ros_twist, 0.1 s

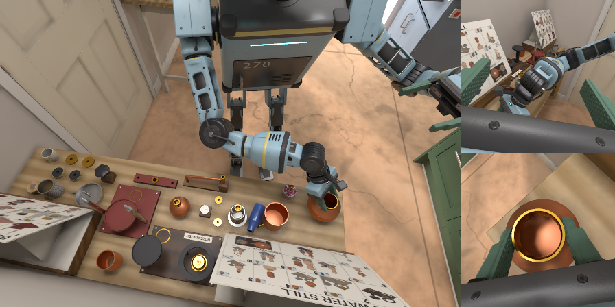R 532 162 92, 40 41 -82, 71 -70 0, 58. L 424 299 434, 16 -98 -11, -99 -16 -5, 110. Base. Camera 777 -186 900, -49 3 -87, 7 100 -1

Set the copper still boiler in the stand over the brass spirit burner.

right_twist: {linear: {x: 0.001, y: 0.000, z: 0.090}, angular: {x: 0.00, y: 0.00, z: 0.00}}
right_gripper: {position: 0.048}
left_twist: {linear: {x: 0.000, y: 0.000, z: 0.000}, angular: {x: 0.00, y: 0.00, z: 0.00}}
left_gripper: {position: 0.110}
cmd_vel: {linear: {x: 0.000, y: 0.000}, angular: {z: 0.00}}
